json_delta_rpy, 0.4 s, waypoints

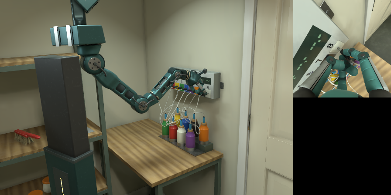R 652 -329 394, 50 -41 -76, -79 14 -59, 19, tips 0 29 107, 10 6 152, -10 6 152. Base. Camera -727 -948 755, 77 59 -25, 60 -80 -5

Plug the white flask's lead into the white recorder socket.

{"arm": {"position": {"x": 3.1, "y": -0.6, "z": 0.2}, "rotation": {"roll": 0.0, "pitch": -0.1, "yaw": 0.0}, "grip": 0.10, "thumb": {"thumb_x": 0.0, "thumb_y": -0.1, "thumb_z": 0.1}, "index": {"index_x": -17.4, "index_y": -10.1, "index_z": -10.5}, "middle": {"middle_x": 17.7, "middle_y": -10.3, "middle_z": -11.3}}, "base": {"forward": 0.1, "left": 0.0, "turn_left": 0.0}}
